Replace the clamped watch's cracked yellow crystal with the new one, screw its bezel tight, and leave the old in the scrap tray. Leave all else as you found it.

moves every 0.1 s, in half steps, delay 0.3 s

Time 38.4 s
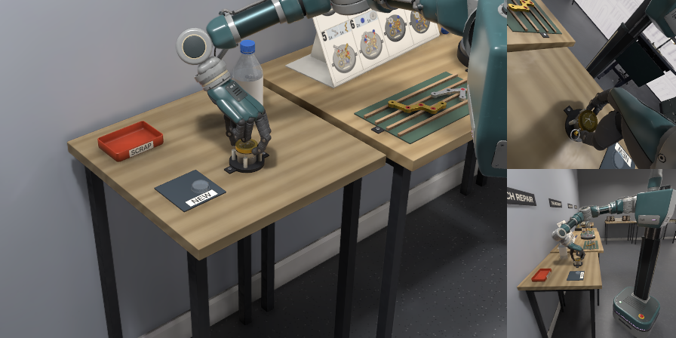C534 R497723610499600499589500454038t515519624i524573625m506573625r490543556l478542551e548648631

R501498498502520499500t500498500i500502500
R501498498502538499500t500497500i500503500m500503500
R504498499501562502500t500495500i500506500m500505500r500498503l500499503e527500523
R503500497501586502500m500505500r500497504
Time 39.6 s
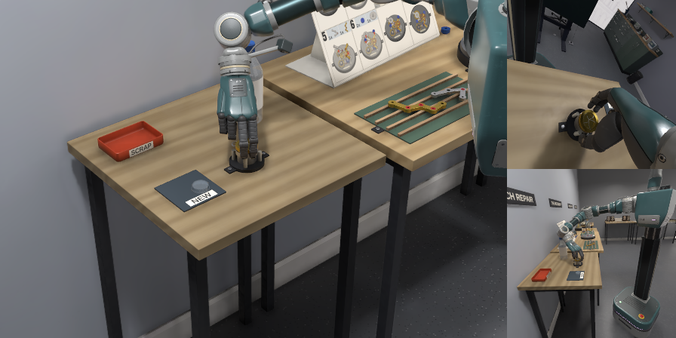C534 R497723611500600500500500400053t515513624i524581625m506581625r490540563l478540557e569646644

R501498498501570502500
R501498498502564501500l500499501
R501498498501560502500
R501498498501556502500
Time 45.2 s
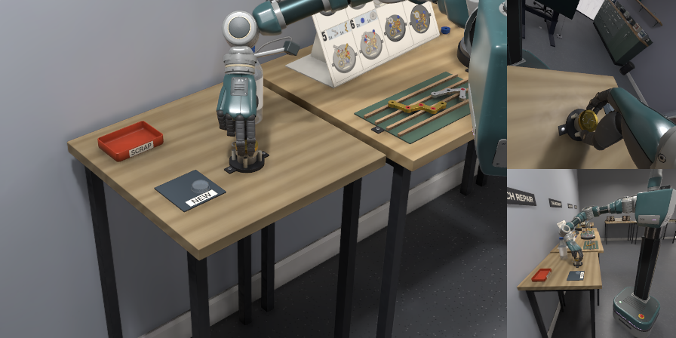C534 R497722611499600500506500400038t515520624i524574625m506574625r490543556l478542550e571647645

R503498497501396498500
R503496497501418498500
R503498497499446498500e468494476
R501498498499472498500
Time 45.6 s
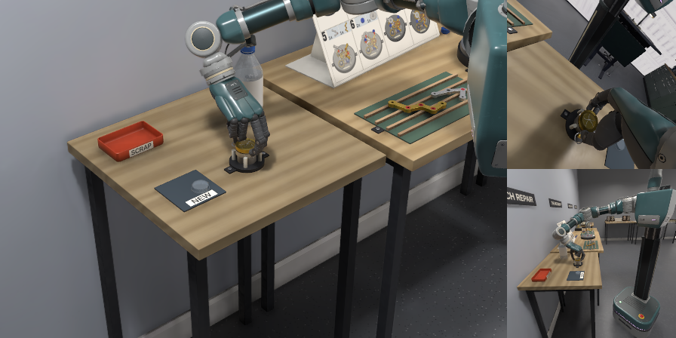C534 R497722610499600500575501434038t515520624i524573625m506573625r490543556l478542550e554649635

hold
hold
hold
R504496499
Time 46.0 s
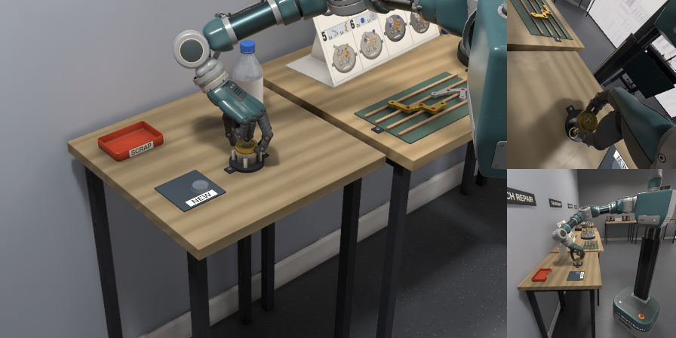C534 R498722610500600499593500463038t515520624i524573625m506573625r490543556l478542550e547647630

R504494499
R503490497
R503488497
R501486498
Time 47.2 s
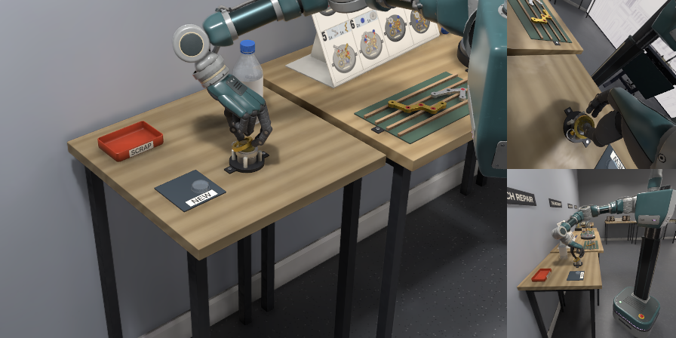C534 R498719610500600499593500463018t516534622i523567624m506567624r490543556l478542550e547646631

hold
R501506498t500493500i500505500m500505500r500500502l500500502
R501518498500498500500t500488500i500511500m500511500
R501520498t500488500i500511500m500511500
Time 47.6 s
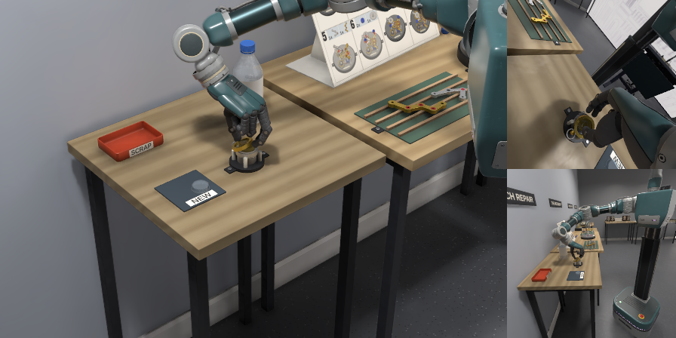C534 R498719610500600499593500463026t515527624i524569625m506568625r490540563l479539558e547646631

R503510497500504500500r500500501
R504502499500518500500
R502500499500538500500t500496500
R500500500502562501500t501496500
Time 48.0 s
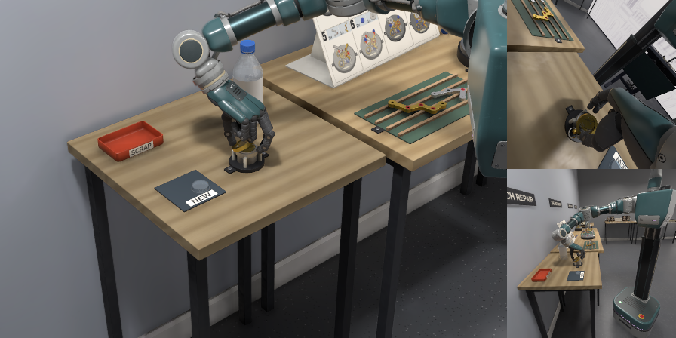C534 R498722610500600499593500464046t515517624i524578625m506578625r490540565l478539559e547648630

R502500499502584501500e540502532
R504500499500596500500t501499500
R504500499500600500500
R503498497501602502500t500501500e573490546
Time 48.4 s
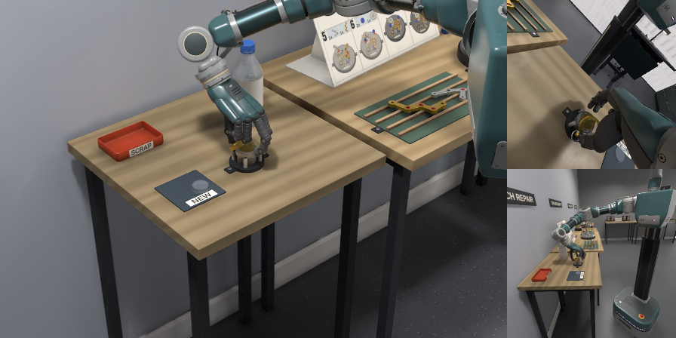C534 R497722610500600500576500435053t514512624i524581625m506581625r490540566l478539560e550649633

R501498498502602501500
R501496498501602502500
R501498498501602502500
R501498498501596502500
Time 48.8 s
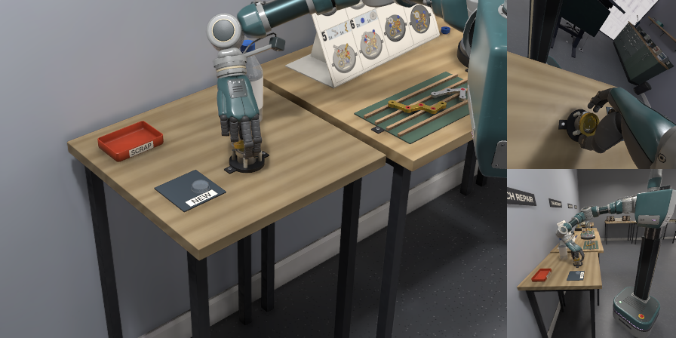C534 R498723610500600500514500401054t515512624i524581625m506581625r490540566l478539560e563648642

R501498498501588502500
R501498498502580501500e543478513
R501498498502570501500
R501496498501562502500
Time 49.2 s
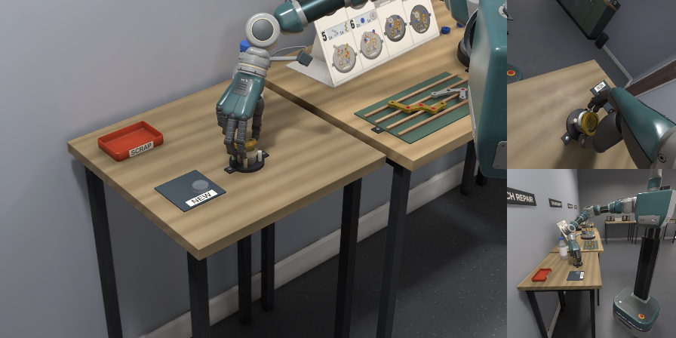C534 R498722610500600500447500415053t515512624i524581625m506581625r490540566l478539560e580645648

R501498498500558500500
R501500498500558500500t500505500i500495500m500496500
R501500498500558500500t500511500i500490500m500490500
R501498498501550502500t500508500i500492500m500492500
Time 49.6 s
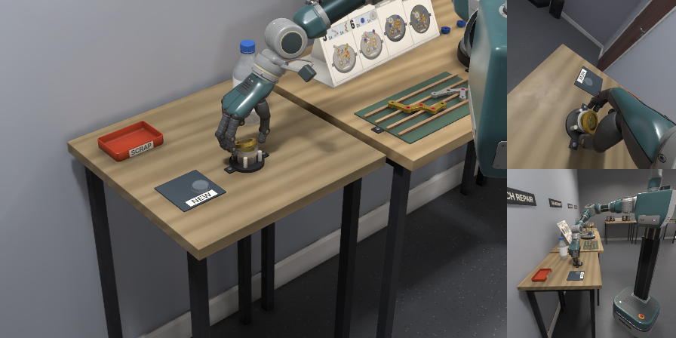C534 R498722610500600500413500450053t515512624i524581625m506581625r490540566l478539560e587641650

R501498498501530502500t500503500i500501500m500500499
Rt500505499i499501500m500499499r500500497l501500498
Rt501511498i499498500m500496499
Rr500500497l501500497
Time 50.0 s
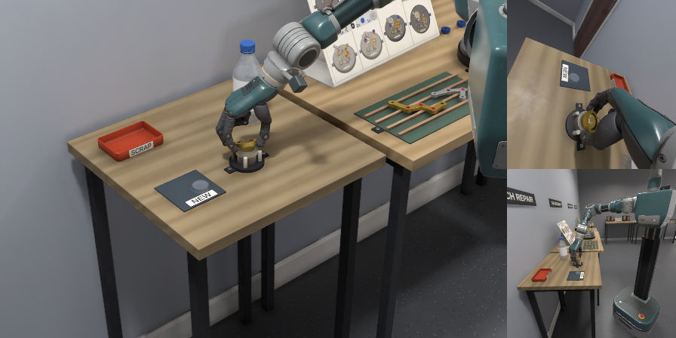C534 R498722610500600499401500484039t515519624i524573625m506575626r490540566l478539560e588642651

Rt501512498i500493499m500490498r500500497
Ri500493499m500489498l501500497
Rt500509499r500500497
Rt499506499i500497499m499493498l500500498
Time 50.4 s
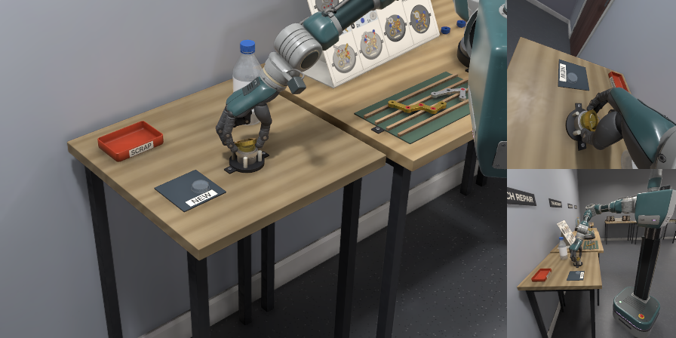C534 R498722610500600499401500486036t516523624i523573625m506576625r490540563l479539557e588642651

Rt499507499i500498500r500501497l500500498
Rt500507499m500494499r500500498
Rt500503500i500499500m501498500r500500499l501500500
Rt501500500i500500499m501500500r500500502l500500501
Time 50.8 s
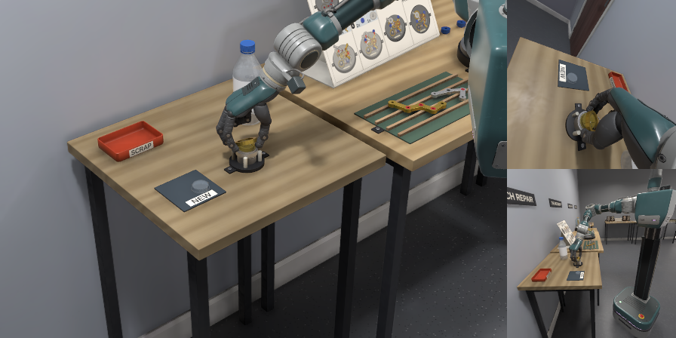C534 R498722610500600499401500486034t516522624i524571625m506574625r490540560l479539554e588642651

Rt500499500i500501500m500501500
Rt500499500i500502500m500501500r500500501
Rt500499500m500501500
hold
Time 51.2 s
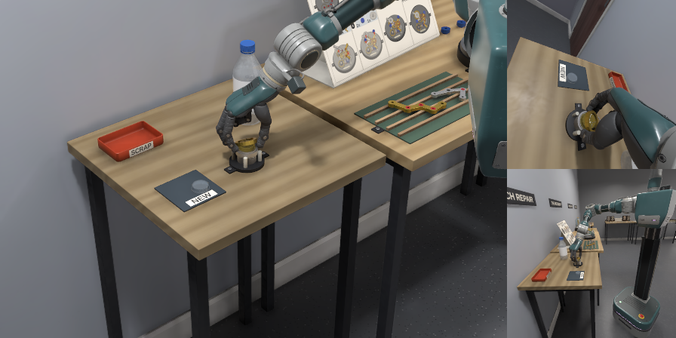C534 R498722610500600499401500486037t516521624i524572625m507576626r490540559l479539554e588642651

Rt500498500i500502500m500503500
Ri500502500
Rt500498500i500502500m500501500l501500501
Ri500502500m500499500r500500502l501500502
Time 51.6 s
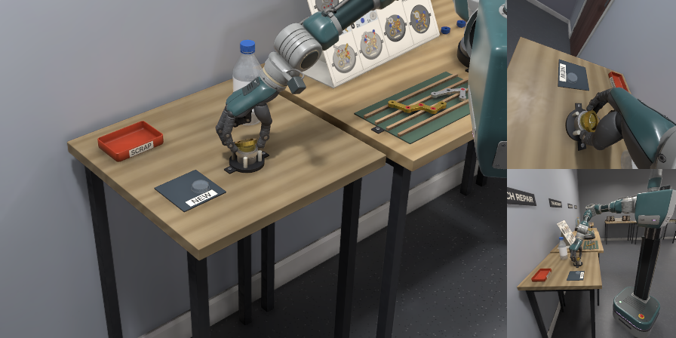C534 R498722610500600499401500486040t515519624i524573625m507577626r490540560l479539554e588642651

Rt500496500i500504500m500501499r500500504l500500504
Rr500500504
Rm500501500r500501503l500500503
Ri500502500r500500502
Rt500497500i500503500m500502500r500500502
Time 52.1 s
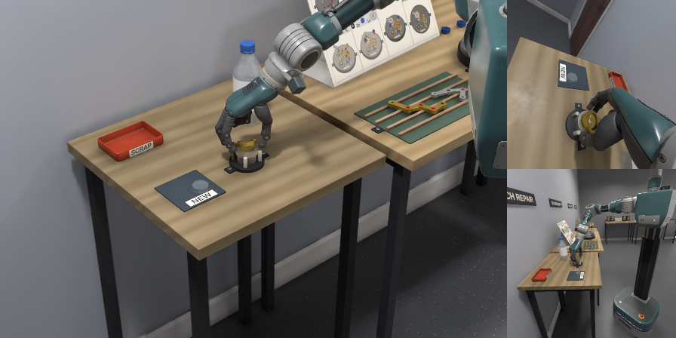C534 R498722610500600499401500486047t515516624i524578625m507579625r490540563l479539557e588642651

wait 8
R501498498
hold
hold
R500498500491500496500t500499500i500501500m500501500
R499498504479500493500
R498498509473500491500
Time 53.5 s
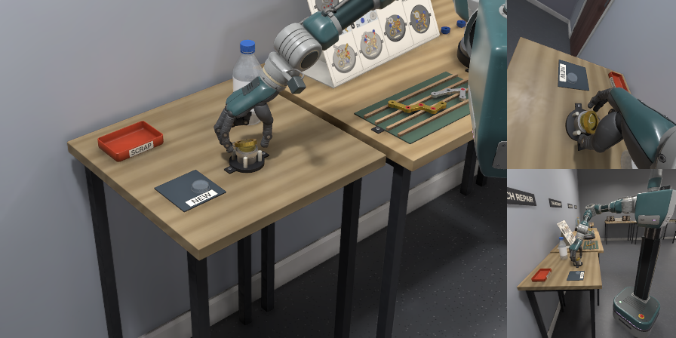C534 R498722610500600499401500486055t515512624i524582625m507582625r490540566l479539559e588642651

R500496508473500491500
R500496506473500491500
R499496504473500491500
R499498502473500491500
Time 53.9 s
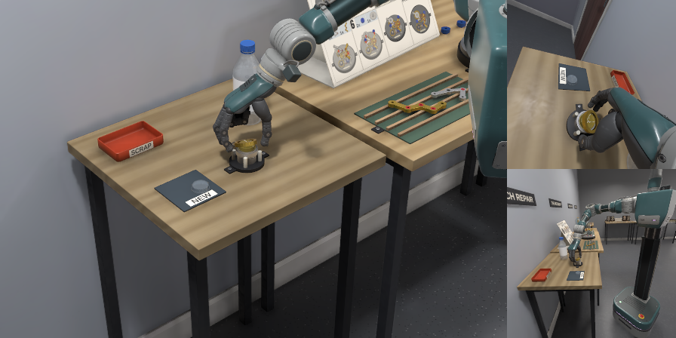C534 R497722611505599485401503486056t515511624i524582625m507583625r490540566l479539559e589641651

R501498502473502493500
R502498499482502497500
R501498498493500498500
hold
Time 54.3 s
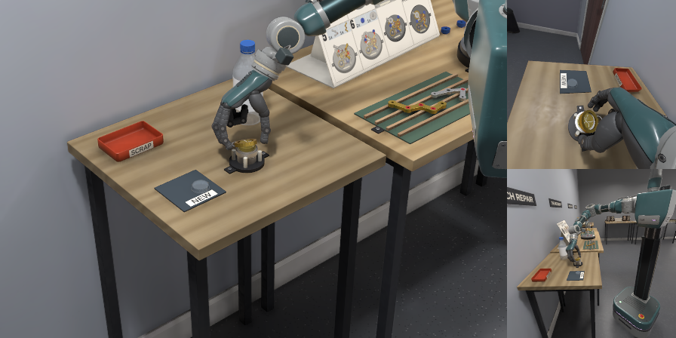C534 R497721612511593466401506485056t515511624i524582625m507583625r490540566l479539559e588642651

R501498498
hold
hold
R499500498t500502500i500499500m499499500
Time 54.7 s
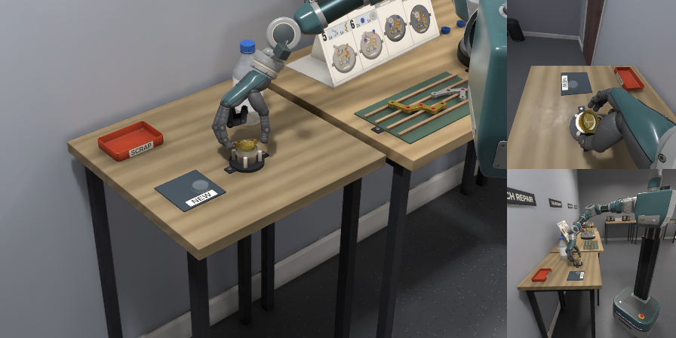C534 R497721612512591461401507485056t515511624i524582625m507583625r490540566l479539559e588643650

R498500501t500507500i499497500m499497500r500500499l500500499
Rt500505500i500495500m500495500r499500500l500500501
Rt500509500i500490500m500491500l500500501
Rt500506500m500492500r500500501
Rt500505499i500499500m500499500r500500499l500500499
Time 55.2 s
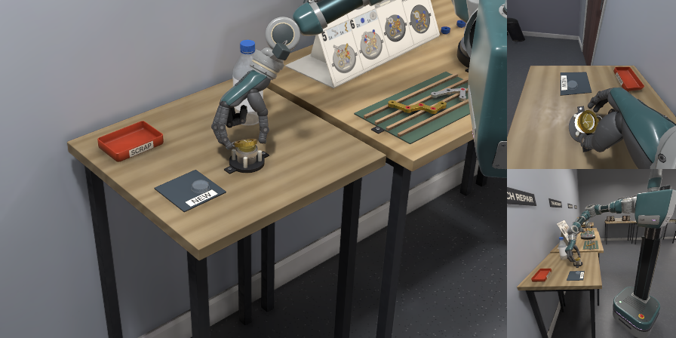C534 R497721613512591461401507485050t515515624i524581625m506581625r490540566l479539559e588643650

Rt501510498i499499499m500499499r500500497l501500497
Rt501514497i499496499m500496498
Rt501511498i499494499r500500497l501501497
Rt501512498i499492499m500493498r500500497
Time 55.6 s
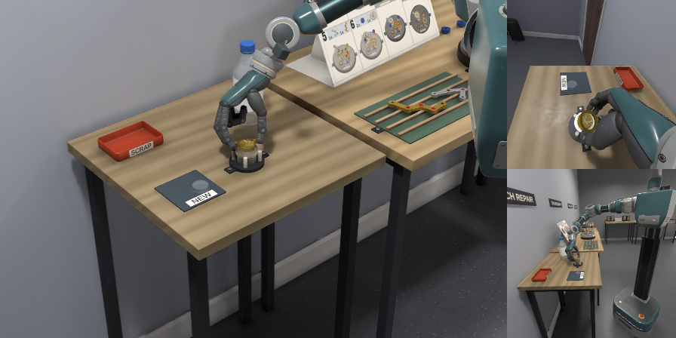C534 R497721613512591461401507485041t515519624i524575625m506575625r490540566l478539559e588643650

Rm500493499l501500498
Rr500500497l500500498
Rt500513498l500500498
hold
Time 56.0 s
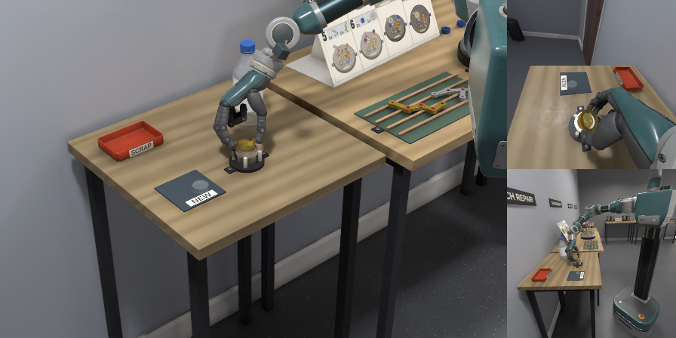C534 R497721613512591461401507485038t515521624i523575625m506575624r490540562l479540556e588643650

Rr500501497l500501498
hold
hold
R501496498t502513497r500501499l500501499
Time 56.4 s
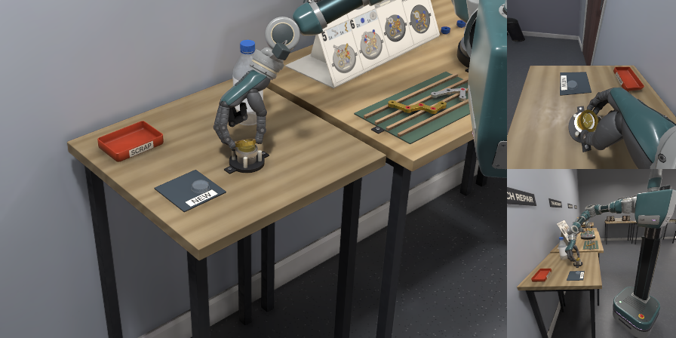C534 R497721613512591461401507485038t515520624i523574625m506574625r490540559l479540553e588643650

R501492498502500501500
R501488498507500502500
R502484499512500505500r500502499
R500482500516498506500
R500484500516498506500
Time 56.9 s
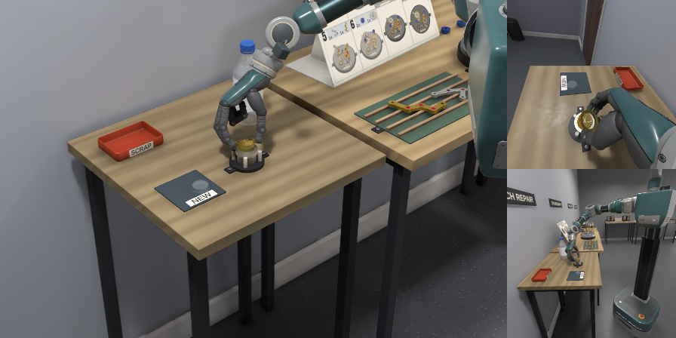C534 R496721613512591461401507485038t515521624i523574625m506574625r490541557l478542551e588643650

R501488498
R501494498504500501500
hold
hold
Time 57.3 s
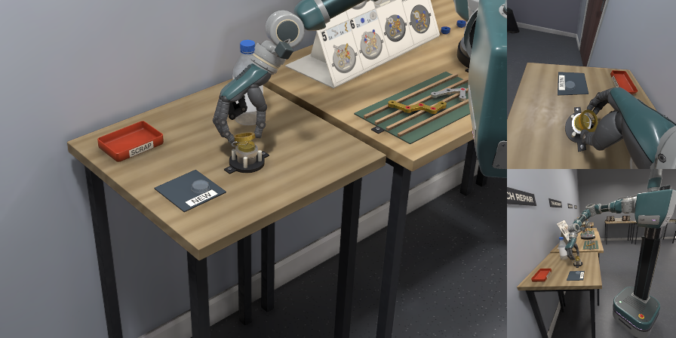C534 R496718613509595471401505485038t515521624i523574625m506574625r490543556l478542551e589641651

R474492482505506503500
R443486468508510506500
R416488453512514507500e422498483
R407500452516518506500
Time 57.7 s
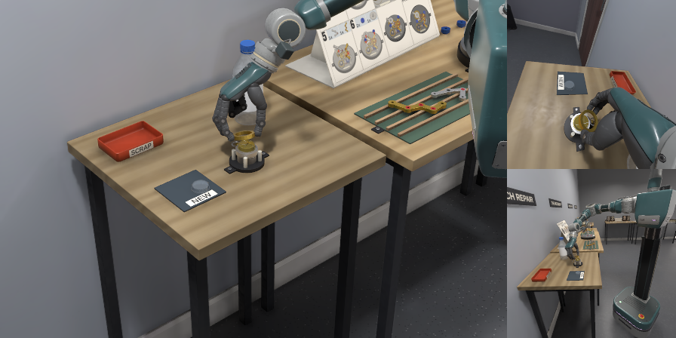C534 R496718613509596472401505485038t515521624i523574625m506574625r490543556l478542551e589641651

R416520453517518508500
R440542463517518508500
R471552479516518506500
R493546491514516504500
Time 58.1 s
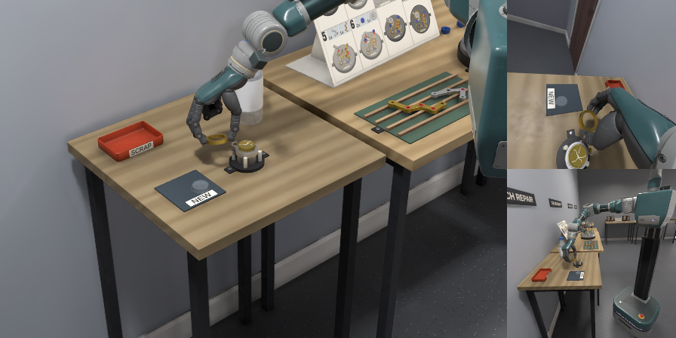C534 R481716606503598479400502494038t515521624i523574625m506574625r490543556l478542551e575641647

R503528497509510504500
hold
R502500499
hold
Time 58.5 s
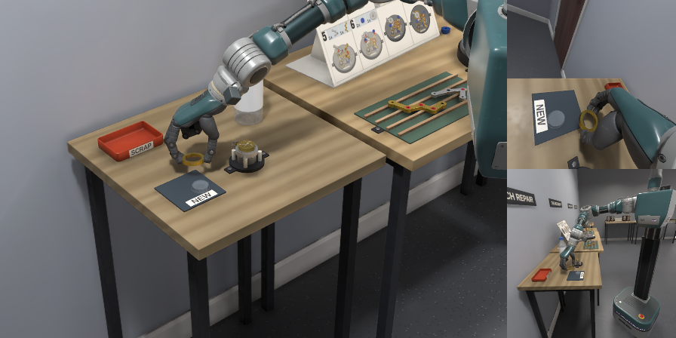C534 R472726602498599490400498507038t515521624i523574625m506574625r490543556l478542551e564647642

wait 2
R503500497t500513498i500494499
R503504497
R503508497
R503510497
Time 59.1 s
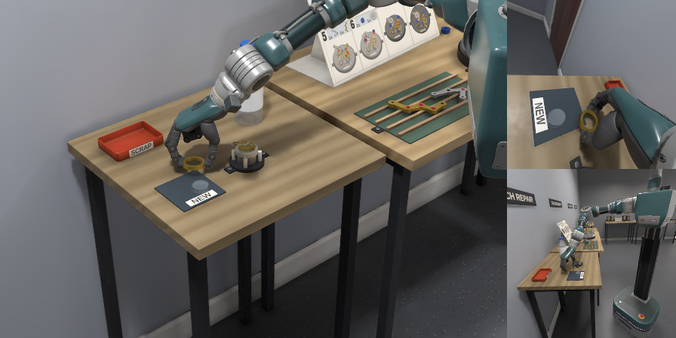C534 R472727602497600491400497508038t515521624i523574625m506574625r490543556l478542551e564648642

R503512497
R503512497
R501510498
R501508498
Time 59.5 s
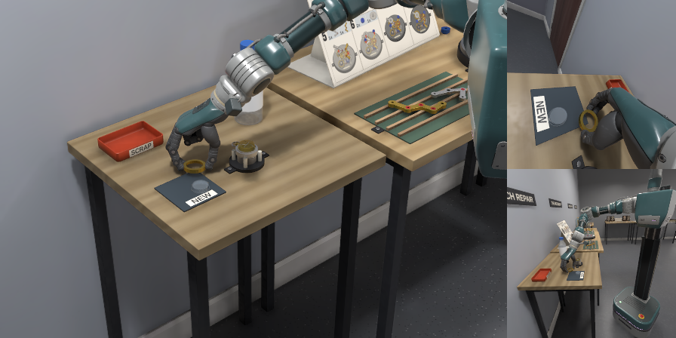C534 R472729601497600491400497508038t514521624i524574625m506574625r490543556l478542551e564649642

R501498498
hold
hold
Rt502513497
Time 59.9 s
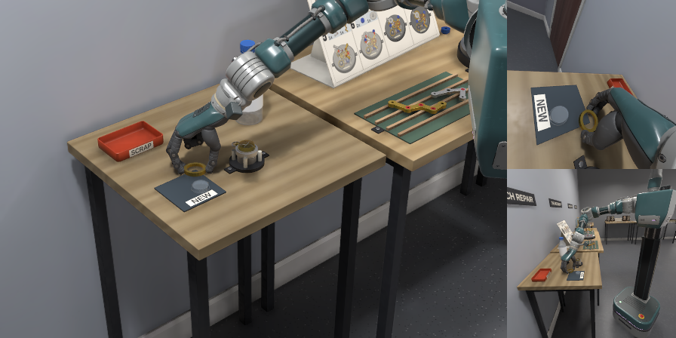C534 R472730601496600491400497508038t514521624i524574625m506574625r490543556l478542551e564650641

hold
hold
Rt501510499i499495500m500495499
Rt500503500i500498500m500498500
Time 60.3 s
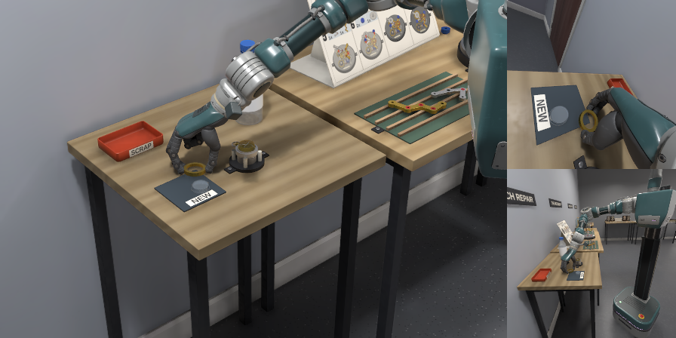C534 R472730601497600492400497508038t515521624i524574625m506574625r490543556l478542551e564650642

Rt500499500i500501500m500501500
Rt500499500m500502500
Rt500499500i500502500m500502500
Rt500498500i500503500m500503500
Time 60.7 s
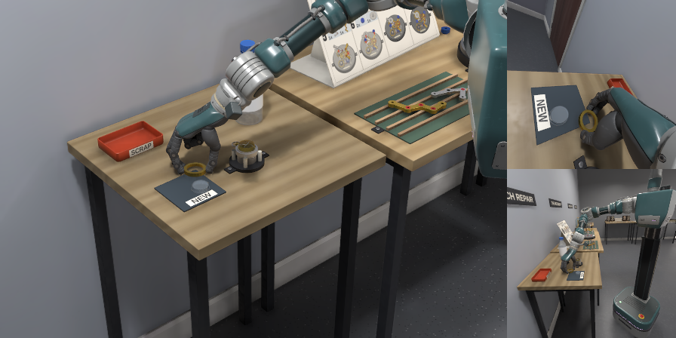C534 R472730601497600491400497508040t515519624i524575625m506575625r490543556l478542551e564650642

Rt500494500i500505500m500506500r500499501l500499501
Rr500499502l500500503
Rm500503500r500498506l501498505
Rr500499504l500499503
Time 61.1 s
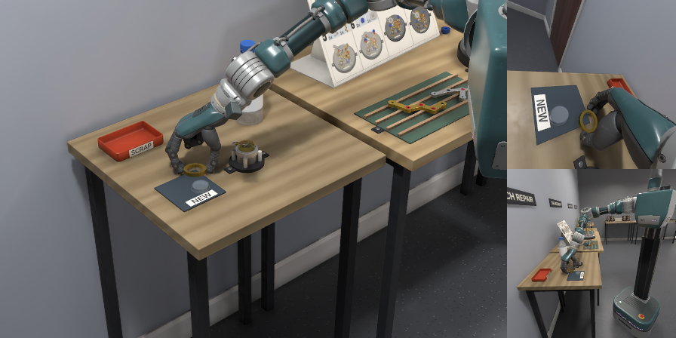C534 R472730601497600491400497508045t515517624i524578625m506578625r490543556l478542551e564650642

Rr500499507l501498503
Rl501499503
Rr500499503
Rr500500501l500500502
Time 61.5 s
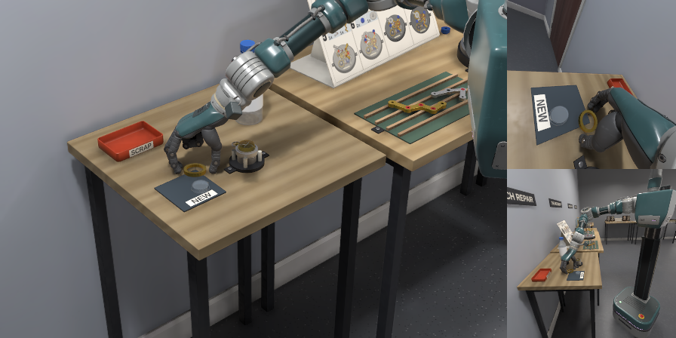C534 R472730601497600491400497508053t515513624i524581625m506582625r490541561l478540556e564650642

hold
Rm500499500
hold
R502498499
R502492499
R501482498
R501460498
R508442500502496499500t500503500i499497500m500497500
